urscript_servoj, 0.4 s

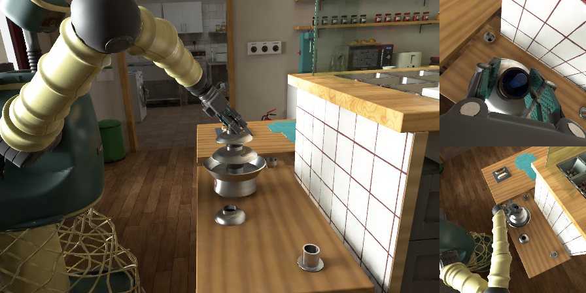R joints 132 35 59 125 74 54 79, 698 -21 260, 61 19 -77, 30 -95 0, 54. Torso joints 505. Camera 551 -1090 541, 7 94 -32, 99 -9 -4
servoj([2.2968, 0.6190, 1.0339, 2.1847, 1.2888, 0.9424, 1.3788])
rq_move(132)
set_torso([0.505])

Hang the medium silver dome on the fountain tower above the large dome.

servoj([2.2849, 0.6170, 1.0263, 2.1895, 1.2656, 0.9391, 1.3953])
rq_move(159)
